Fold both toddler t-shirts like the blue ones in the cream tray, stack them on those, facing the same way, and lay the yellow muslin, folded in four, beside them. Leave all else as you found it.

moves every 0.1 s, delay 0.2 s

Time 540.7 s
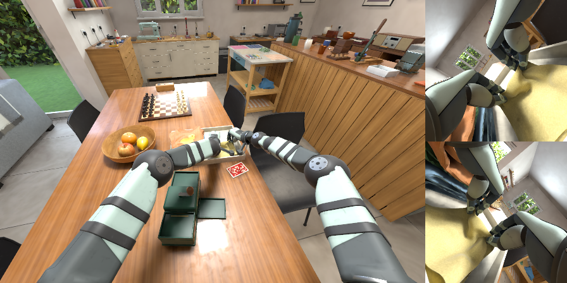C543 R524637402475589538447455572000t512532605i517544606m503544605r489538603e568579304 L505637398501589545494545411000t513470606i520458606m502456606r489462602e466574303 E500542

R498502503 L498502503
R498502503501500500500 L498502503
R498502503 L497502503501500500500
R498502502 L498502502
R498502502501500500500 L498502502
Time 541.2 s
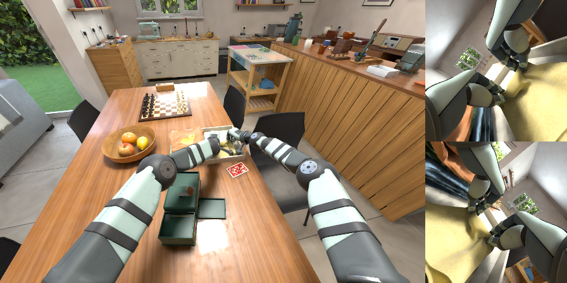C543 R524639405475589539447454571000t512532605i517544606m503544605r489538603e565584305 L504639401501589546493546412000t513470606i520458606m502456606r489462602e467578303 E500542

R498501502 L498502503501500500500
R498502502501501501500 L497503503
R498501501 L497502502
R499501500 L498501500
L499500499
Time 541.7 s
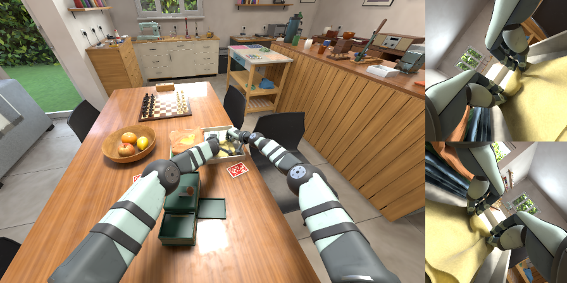C543 R523641407474588540448452571000t512532605i517544606m503544605r489538603e560590304 L503641404500588547493547412000t513470606i520458606m502456606r489462602e469582302 E500542

hold
hold
hold
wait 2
R500498495
hold
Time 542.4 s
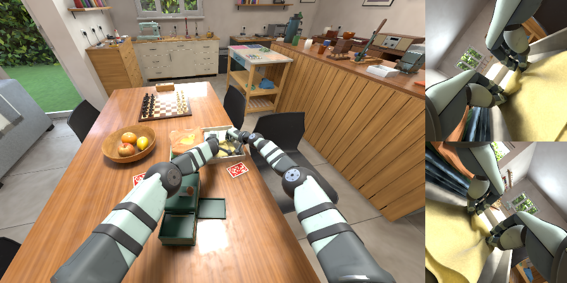C543 R523641408474588540448452571000t512532605i517544606m503544605r489538603e559591304 L503641404500588547493547412000t513470606i520458606m502456606r489462602e469583302 E500542

R499498496 L499498497
hold
hold
L498499498
hold
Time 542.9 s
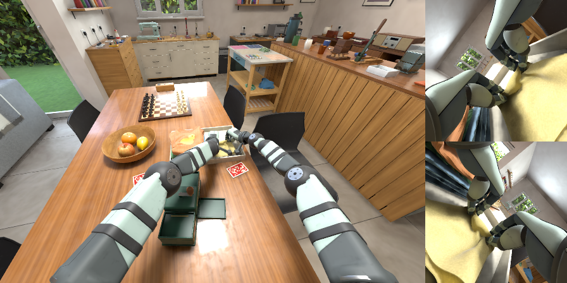C543 R523641407474588541448452571000t512532605i517544606m503544605r489538603e560589304 L503641404500588547493547412000t513470606i520458606m502456606r489462602e469582302 E500542

Rr500501500 Lt501480493i497510496m502505497r500499500
R499498498501500500500t501507497i500498499m500503500r499507500 L499498498501500501500t500489496i497502499m501499499r500493501
R499497498t500494499i500510500m500511501r499518502 L499498499502500501500t499503498i499491500m501490499r499484501
R499496499502499500500t500487500i500515500m500515501r499518501 L499497500t499511499i499487500m500489500r499481500
R500496500503499500500t500484500i500516499m500513500r501512499 L498496500502500500500t500514499i499483499m500486499r500486499
R499497499503500500500t500490501i500510500r501507498 L498497500503500501500t500511500m500491500r501491499
R499496499503500501500t500496500i500504500r501505499 L498497500503500501500t500505500i499493500m500495500
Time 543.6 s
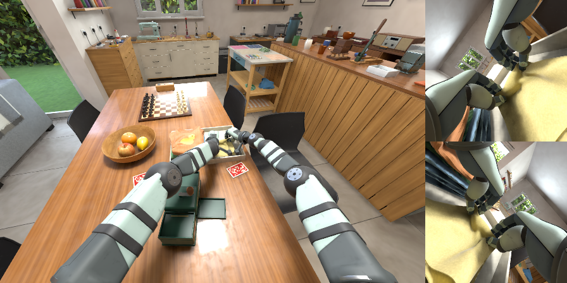C543 R523640408474587542448451570016t513526604i517553606m503555605r488554604e559591304 L503640405499587549493549413013t513474605i519450606m503447605r488446603e469583302 E500542

R499496499 L499496500503500501500t500501500m500499500
R499496499502500500500 L498496500
R499496499503500500500 L498497500502500500500
R499496498 L498497499502500500500
R498497497501500501500 L499498499502500500500
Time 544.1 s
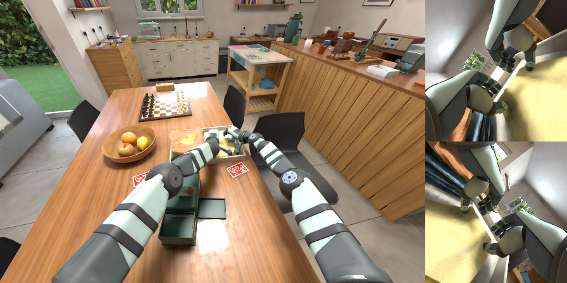C543 R523639410473584546448447567028t513519604i517560605m503560605r489560602e557594304 L503639406498584554492553416029t513481604i518440606m503440605r489440602e470584301 E500542

R499497497
R499499497501500500500
L498498498
R500498496
hold
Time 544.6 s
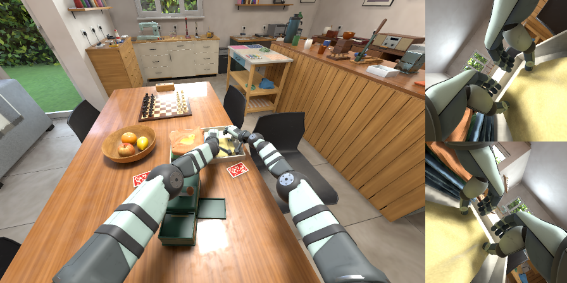C543 R522639410473584548448445566028t513519604i517560605m503560605r489560602e555596303 L503639407498584555492555417029t513481604i518440606m503440605r489440602e470585301 E500542

hold
R500495496 L499496497501500501500
R500492496501500500500 L499492498
R500488497502501501500 L499489498502500500500
R500486496 L500488498502500500500
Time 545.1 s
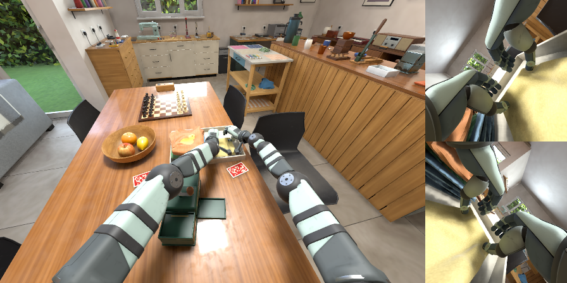C543 R523638410473583548448445566028t513519604i517560605m503560605r489560602e558593304 L503638406497583556491555417029t513481604i518440606m503440605r489440602e470583301 E500542

R500486496501500500500 L500487498502500500500
R500486496501500500500 L500486497
R500487496 L499486497
R500486496 L499487496
R500486496 L500487496
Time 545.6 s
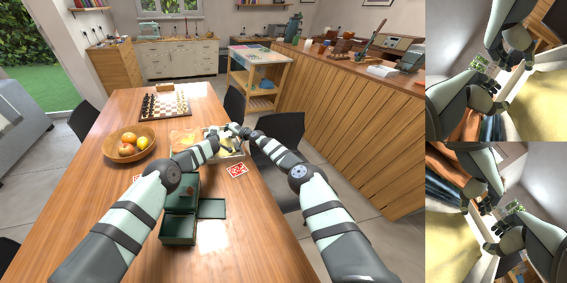C543 R523631410472582550450443565028t513519604i517560605m503560605r489560602e563585305 L503631407497582558491557419029t513481604i518440606m503440605r489440602e469577302 E500542

R500486495 L500487495
R501487493 L500487494
R502487493 L500487493
R501488493499500500500 L500488493499500500500
R500489493 L500489494
